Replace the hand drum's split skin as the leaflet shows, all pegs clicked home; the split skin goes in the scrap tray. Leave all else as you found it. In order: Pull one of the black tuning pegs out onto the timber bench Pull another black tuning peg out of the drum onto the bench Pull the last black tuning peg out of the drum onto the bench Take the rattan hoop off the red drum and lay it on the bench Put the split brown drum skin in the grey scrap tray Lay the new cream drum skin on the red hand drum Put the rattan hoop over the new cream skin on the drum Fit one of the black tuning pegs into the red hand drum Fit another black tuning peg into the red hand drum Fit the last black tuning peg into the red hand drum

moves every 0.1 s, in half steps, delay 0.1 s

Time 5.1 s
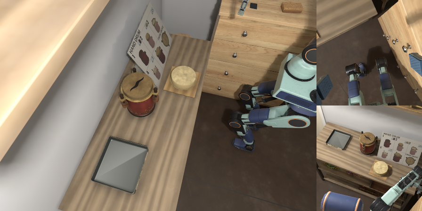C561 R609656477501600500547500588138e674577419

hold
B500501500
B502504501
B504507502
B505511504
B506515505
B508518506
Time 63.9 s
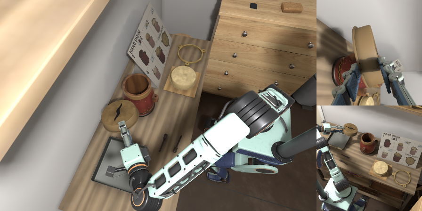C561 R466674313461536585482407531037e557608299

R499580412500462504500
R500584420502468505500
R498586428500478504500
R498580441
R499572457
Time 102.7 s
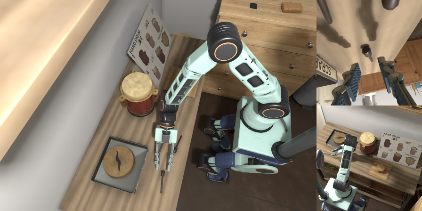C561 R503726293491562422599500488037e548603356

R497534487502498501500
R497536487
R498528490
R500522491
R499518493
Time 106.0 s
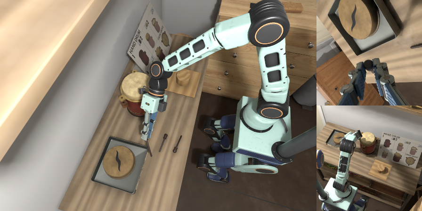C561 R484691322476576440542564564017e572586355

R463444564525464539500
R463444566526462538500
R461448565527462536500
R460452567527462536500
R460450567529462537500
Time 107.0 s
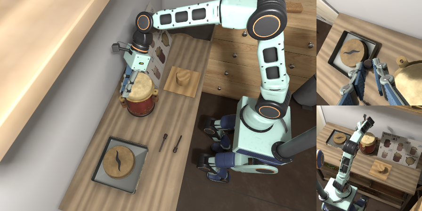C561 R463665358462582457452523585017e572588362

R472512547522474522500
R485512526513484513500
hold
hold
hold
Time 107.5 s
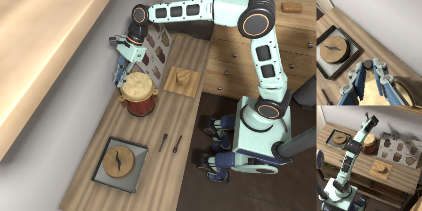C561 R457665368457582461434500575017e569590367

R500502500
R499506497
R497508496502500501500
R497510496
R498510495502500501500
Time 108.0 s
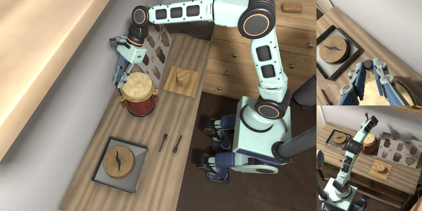C561 R457666368457582462434500575017e569590366

R498512495
R498510495502500501500
R499510497
R501510498
R500512500
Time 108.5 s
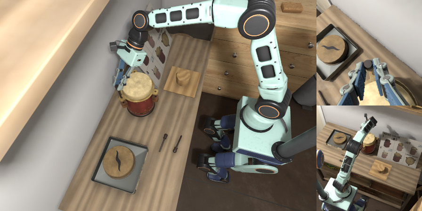C561 R456669366456582463434498575017e569590366

R500512500
R500514500
R499516502
R499514502
R499518502
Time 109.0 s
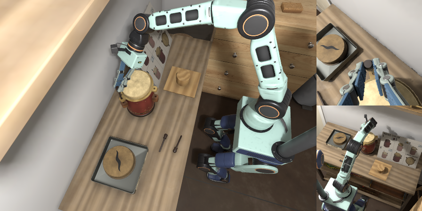C561 R456671366455581463434498575017e568591367

R499522502
R499526502
R499530502
R501534503
R501536503
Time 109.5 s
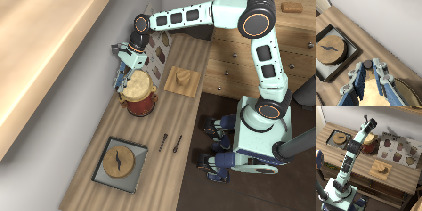C561 R456672366454581462434497575017e568591367

R500530500
R498526499
R498526499
R498530499
R497504501500500500500
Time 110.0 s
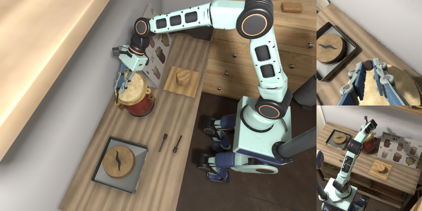C561 R456675367454581463434498575017e567591368

R498502499502500496500
hold
hold
hold
hold
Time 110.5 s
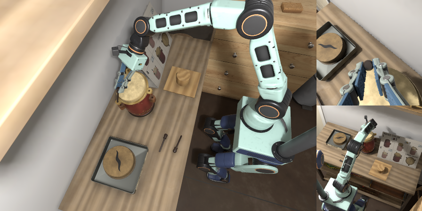C561 R456675367455581463434498575017e568591367

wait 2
R498510499
R502510501499500497500
R507510504
R508508506
R510508507502500496500
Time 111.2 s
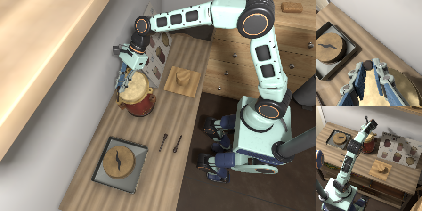C561 R457674368455581463434498575017e568591367

R509510504
R509512504
R508510506
R508510506
R506510505
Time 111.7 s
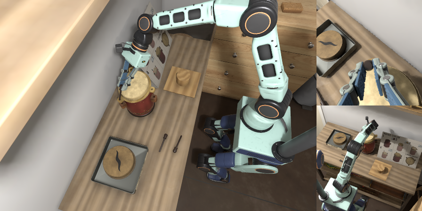C561 R460674370455581463434498575017e570590368

R504508504
R504508502
R502508501
R501508503
R499506502
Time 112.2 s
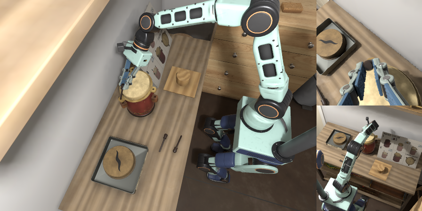C561 R461674371456582463434498575017e571590368

R499506502
hold
hold
R499506502
R503504504
R501500503504500497500
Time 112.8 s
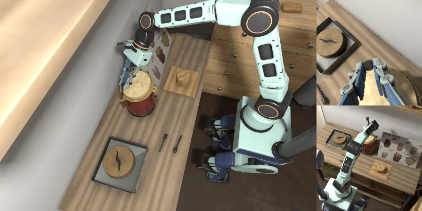C561 R462673371456582463434499575017e571590368

R497496501506500492500
R493490496511500487500
R489486490514500485500
R487488487516500481500
R483490485517500479500
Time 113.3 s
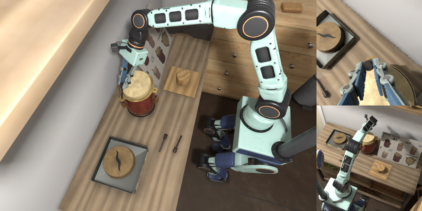C561 R460671370465589470434499575017e568590365

R482492487516500481500
R484494488515500483500
R488496492511500487500
R492500494508500493500
R496500498504500497500
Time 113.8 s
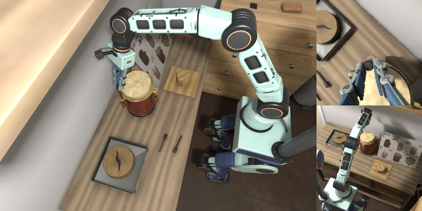C561 R456669367480596482434500575017e557596360

hold
R500500500
hold
R498496499
R498484499
R499466497
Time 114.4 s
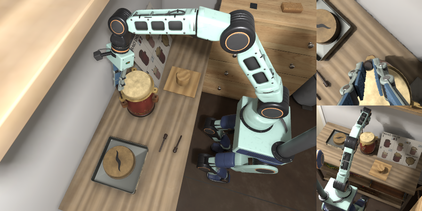C561 R456669367480597483433499575017e556597359

R501432498
R503400499
R510386498
R519386498499500497500
R538392501503500495500
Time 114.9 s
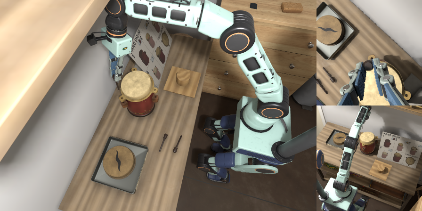C561 R457649366480597484434499575017e555597359

R555410501507500490500
R579452499511498487500
R597502499512498486500
R600542501512500484500
R591568501514500485500
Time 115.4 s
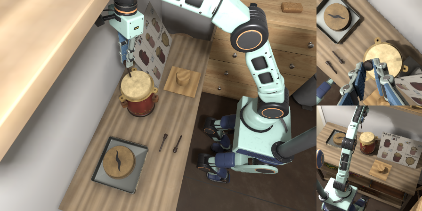C561 R477633366489599491433499574017e569587353

R579586499514498485500
R577592498513498482500
R572592500513500482500
R566594502512500484500
R563598500514500485500
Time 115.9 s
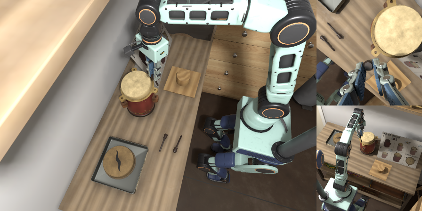C561 R496654366502600503433499574017e582581349

R561602499514498485500
R558602500514498485500
R555602501512500486500
R554602500512500486500
R551604501514500485500
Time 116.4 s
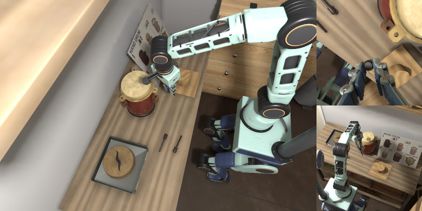C561 R514685366517597517432500573017e581581346

R545598500513498487500
R538590499511498487500
R530578499507500490500
R521566499506500492500
R513556500505500494500
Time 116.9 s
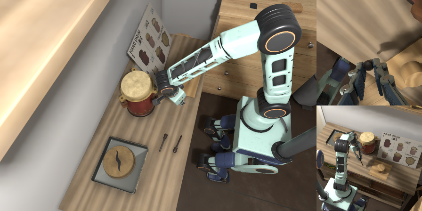C561 R524708366528592526431500573017e571585346

R505550498504500497500
R493546492
R484542483
R481542479500500500500
R484546483
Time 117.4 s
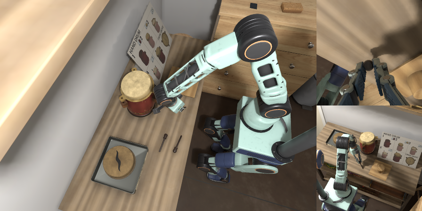C561 R524721365531591529431500573017e561591345

R487542489
R489538490
R493534492
R496528496499500502520
R498518499
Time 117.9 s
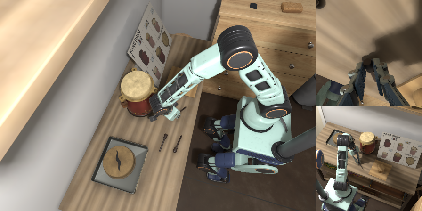C561 R521731361531590529431500573017e552598344

hold
hold
hold
hold
R500482500
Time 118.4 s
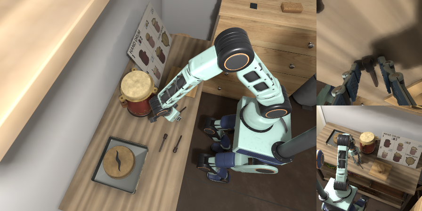C561 R521734361531591529431500573037e551599344

R500460500
R497428501496502504500
R495404502493504510500
R492388507492504512500
R487382509490504511463
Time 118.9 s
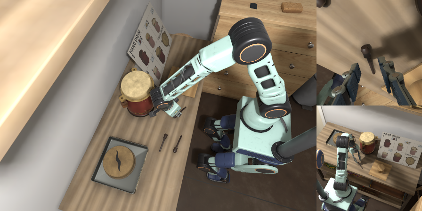C561 R520719361527593526432499574037e561591345

R479384514490504511500
R472386520490506511500
R462388526490506511500
R454394533490506511500
R442406540490506511500
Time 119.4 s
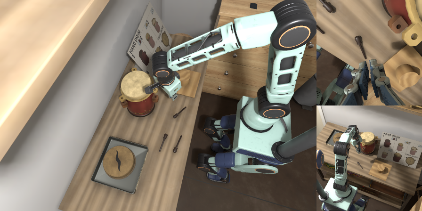C561 R512685366516598515436498577000e582581347

R430418550490504511500
R417436559489504513500
R410460565489506513500
R413494562490506511500
R423522556491504509500
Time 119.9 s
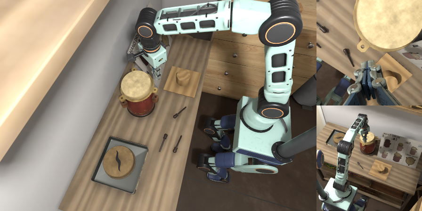C561 R494667379507600506440499580000e574585353

R446544538494504508500
R469552522496504509500
R487534509
R496512503
R498502499
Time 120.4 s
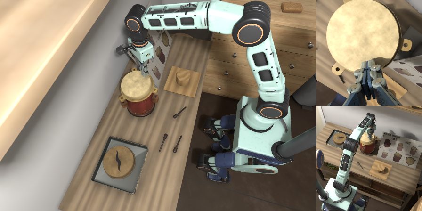C561 R482676388501600500442501582000e564591360

hold
hold
hold
R500502500
R500506500
R500510500
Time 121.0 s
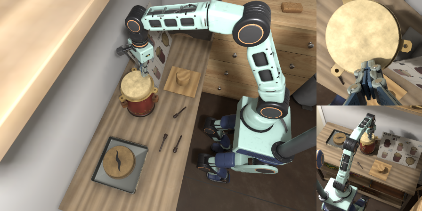C561 R482677388500600500442500582000e564591360

R500512500
R500512500
R500512500
R500512500
R500512500
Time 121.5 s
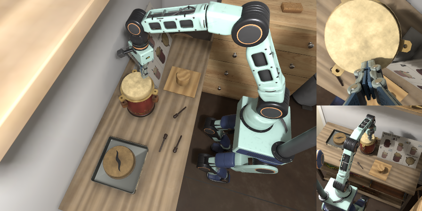C561 R482680388500600500442500582000e564592360

R500512500
R500512500
R500512500
R500510500
R500510500
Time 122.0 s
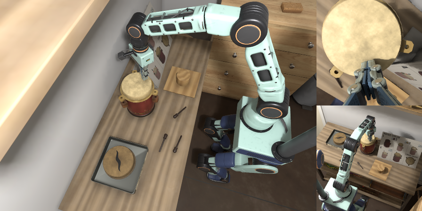C561 R482683388500600500442500582000e563592361

R500512500
R500510500
hold
hold
R500480500
R502458496500498500531
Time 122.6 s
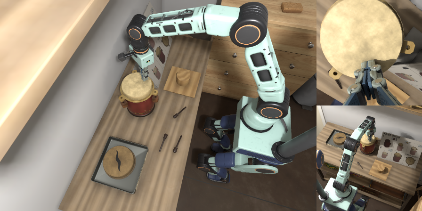C561 R482684388500600500442500582000e563592361

R510442476506494496500
R520448447515492492500
R528468416519488489500
R538490396522486487500
R542506389523486485500
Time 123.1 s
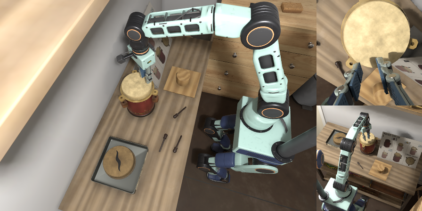C561 R486673377504599509437496578037e567588353

R542518389521486484500
R541528391521486484500
R540534393521486484500
R541542395520488483500
R540548397521488481500
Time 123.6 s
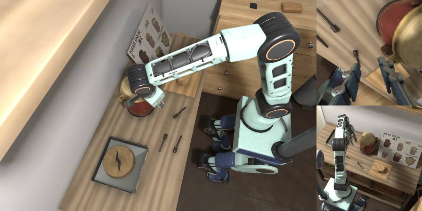C561 R498679344516593534425489566037e568587336

R540556402521488481500
R539564403519488480500
R539574412519488480500
R536582419519488480500
R532590431517488479500
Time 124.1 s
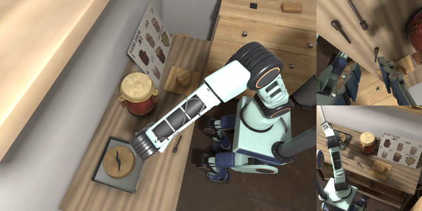C561 R508694321526582552417491556037e557596323

R529596445517490479500
R525594463515492483500
R517584479512492486500
R510568494511494487500
R506554501507496490500
